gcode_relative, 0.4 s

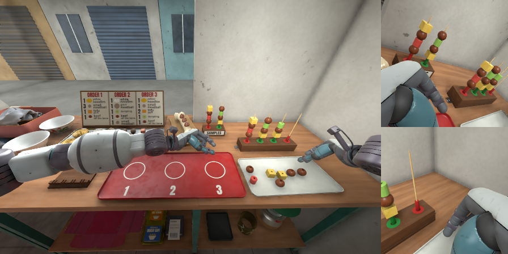R 710 -415 96, 37 33 -87, 68 -74 1, 27, tips 21 25 154, 22 91 155, 9 54 93. L 680 -5 107, -7 -89 -44, -100 6 3, 16, tips 21 -32 153, 23 -83 155, 8 -54 92. Base. Head 10 34. Camera 240 15 508, 82 14 -56, 17 -98 0

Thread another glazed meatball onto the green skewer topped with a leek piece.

T1 G91 G1 X-23.8 Y-7.5 Z-30.0 A-0.3 B0.0 C5.7 S26.7
T2 G91 G1 X0.0 Y0.0 Z0.0 A0.0 B0.0 C0.0 S16.0
